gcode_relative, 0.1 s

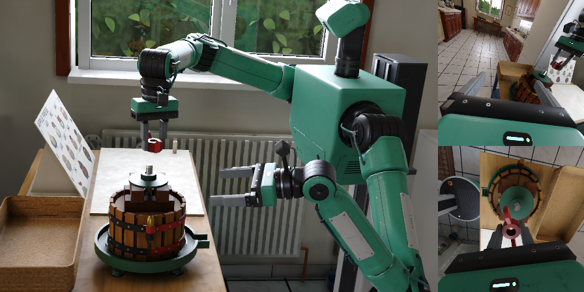R 636 123 308, -1 -1 -100, 98 21 -1, 35. L 539 417 312, 88 -42 -20, -40 -91 13, 110. Base. Camera 889 1539 801, -27 -91 -32, -96 26 7

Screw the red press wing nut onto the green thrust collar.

T1 G91 G1 X3.8 Y10.1 Z-4.1 A0.0 B0.0 C0.4 S0.4
